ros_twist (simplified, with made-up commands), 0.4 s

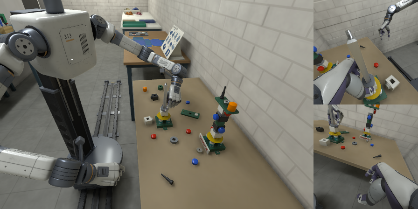R 468 -307 50, -19 36 -91, 88 47 0, 38, tips 15 10 124, 15 84 126, 6 43 74, -10 40 66, -22 39 59. L 548 111 117, -35 -21 -91, -50 87 -1, 27, tips 16 -16 125, 15 -71 126, 7 -45 62, -10 -43 56, -22 -42 51. Base. Camera 758 -593 669, -28 76 -59, 93 37 3

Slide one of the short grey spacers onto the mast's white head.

right_twist: {linear: {x: 0.000, y: 0.000, z: 0.000}, angular: {x: 0.00, y: 0.00, z: 0.00}}
right_gripper: {position: 0.038}
right_thumb: {thumb_x: 0.000, thumb_y: 0.000, thumb_z: 0.000}
right_index: {index_x: 0.000, index_y: 0.000, index_z: 0.000}
right_middle: {middle_x: 0.000, middle_y: 0.000, middle_z: 0.000}
right_ring: {ring_x: 0.000, ring_y: 0.000, ring_z: 0.000}
right_little: {little_x: 0.000, little_y: 0.000, little_z: 0.000}
left_twist: {linear: {x: 0.048, y: 0.037, z: 0.017}, angular: {x: -0.01, y: 0.01, z: 0.12}}
left_gripper: {position: 0.039}
left_thumb: {thumb_x: -0.001, thumb_y: 0.021, thumb_z: 0.000}
left_index: {index_x: 0.000, index_y: -0.032, index_z: 0.000}
left_middle: {middle_x: 0.000, middle_y: 0.002, middle_z: 0.013}
left_ring: {ring_x: 0.000, ring_y: 0.002, ring_z: 0.009}
left_little: {little_x: -0.002, little_y: 0.004, little_z: 0.007}
cmd_vel: {linear: {x: 0.000, y: 0.000}, angular: {z: 0.000}}
